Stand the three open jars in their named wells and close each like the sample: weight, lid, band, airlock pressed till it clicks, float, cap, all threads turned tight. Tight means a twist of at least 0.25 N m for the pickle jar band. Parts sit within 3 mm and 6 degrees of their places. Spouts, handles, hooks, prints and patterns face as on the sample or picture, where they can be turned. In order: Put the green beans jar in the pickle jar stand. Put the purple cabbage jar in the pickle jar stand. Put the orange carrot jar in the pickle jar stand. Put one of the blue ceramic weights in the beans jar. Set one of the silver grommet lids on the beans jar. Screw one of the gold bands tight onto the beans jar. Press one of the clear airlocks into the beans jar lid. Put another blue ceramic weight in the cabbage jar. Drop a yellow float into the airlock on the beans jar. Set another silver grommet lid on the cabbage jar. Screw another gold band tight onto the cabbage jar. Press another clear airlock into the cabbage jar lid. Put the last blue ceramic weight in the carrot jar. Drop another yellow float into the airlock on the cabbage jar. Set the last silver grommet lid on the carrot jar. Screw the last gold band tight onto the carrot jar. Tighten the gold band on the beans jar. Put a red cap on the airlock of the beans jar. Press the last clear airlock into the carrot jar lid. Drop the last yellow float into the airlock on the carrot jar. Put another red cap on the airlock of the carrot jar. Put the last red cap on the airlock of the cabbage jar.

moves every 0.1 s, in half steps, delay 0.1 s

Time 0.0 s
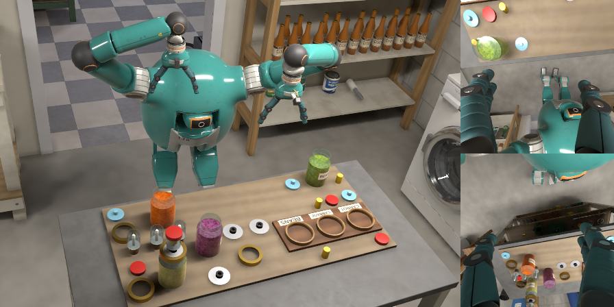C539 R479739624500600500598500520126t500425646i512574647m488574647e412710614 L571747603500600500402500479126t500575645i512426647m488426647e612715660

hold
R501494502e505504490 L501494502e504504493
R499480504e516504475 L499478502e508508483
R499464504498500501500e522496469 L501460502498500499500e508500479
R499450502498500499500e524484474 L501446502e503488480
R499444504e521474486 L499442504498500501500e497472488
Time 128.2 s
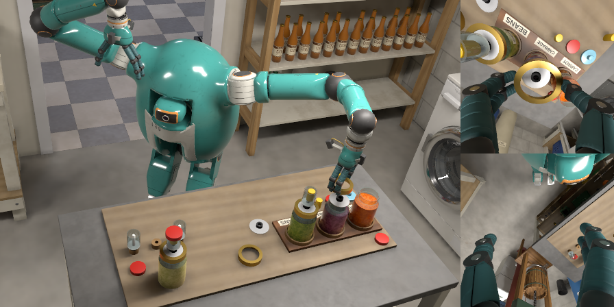C539 R436716612500600500594500465126t500425646i512574647m488574647e376695636 L616764547499600500561500579065t500544645i512462646m488462646e616721620

L504520493
L501508498
L500502500500498500500
hold
hold
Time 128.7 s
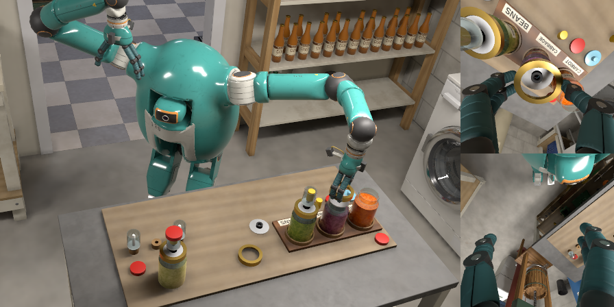C539 R436716612500600500594500465126t500425646i512574647m488574647e376695636 L617768545500600500557500582065t500544645i512462646m488462646e615721619

L499512496
L500524492
L500526494
L499520496
L498518501
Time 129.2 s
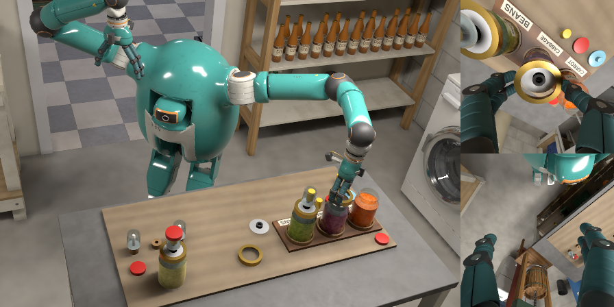C539 R436716612500600500594500465126t500425646i512574647m488574647e376695636 L617773544500600500557500582065t500544645i512462646m488462646e615721619

L500518500
L500514500
L500508500498504501500
L500504500498522501500
L500500500500546500500e502506499
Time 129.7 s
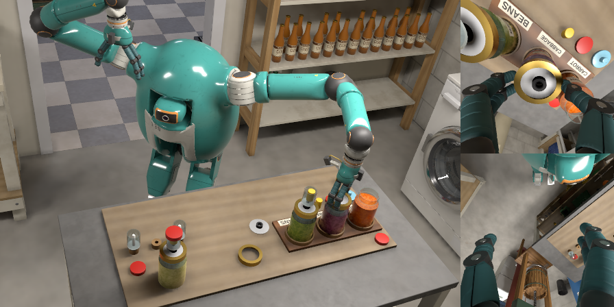C539 R436716612500600500594500465126t500425646i512574647m488574647e376695636 L617776544499600500562501578065t500544645i512462646m488462646e615721619

L500502500500574500500
L500502500498594501500
L498502501498604499500
L498502501500608500500e501506502
L500502500500608500500
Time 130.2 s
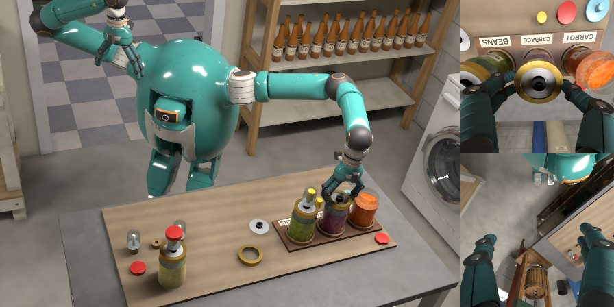C539 R436716612500600500594500465126t500425646i512574647m488574647e376695636 L616776545500600500599500516065t500544645i512462646m488462646e616721620

L500502500500608500500
L501502502498608501500
L501502502498608501500e502506501
L500502500500606500500
L500502500500606500500
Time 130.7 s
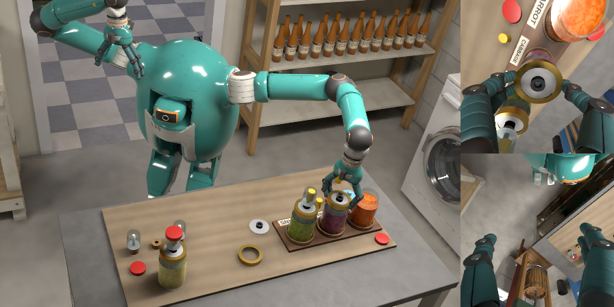C539 R436716612500600500594500465126t500425646i512574647m488574647e376695636 L616776545500600500560500420065t500544645i512462646m488462646e616722620

L500502500500608500500
L502502499498608501500e502506501
L502502499498608501500
L502502499498608501500
L500502500500608500500
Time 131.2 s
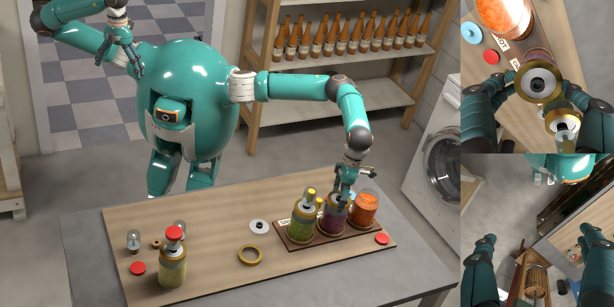C539 R436716612500600500594500465126t500425646i512574647m488574647e376694636 L617777545500600500476500403065t500544645i512462646m488462646e616723620

L500502500500606500500e500506500
L502502499498606501500
L502502499498608501500
L502502499498608501500
L499502498498608501500e502504499
